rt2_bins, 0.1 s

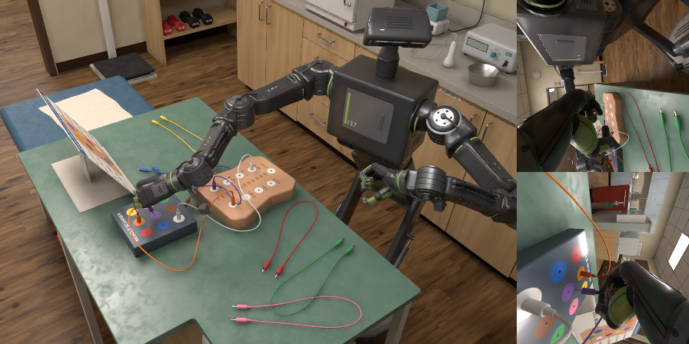R 710 -366 1004, -10 -76 -64, 99 -15 2, 0, tips 18 37 106, 20 48 108, 7 44 67, -10 41 60, -21 40 54. L 365 147 1088, 44 -59 -68, 80 60 -1, 12, tips 18 -28 106, 18 -66 107, 7 -44 74, -10 -41 66, -21 -39 60. Base. Camera 1345 589 1989, -60 -50 -62, -64 77 1

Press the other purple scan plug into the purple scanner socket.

0 125 128 127 127 121 126 254 128 128 128 128 128 128 128 128 128 128 128 128 128 128 128 128 128 128 128 128 128 223 128 128 128 128 128 128 128 128 128 128 128 128 128 128 128 128 128 128
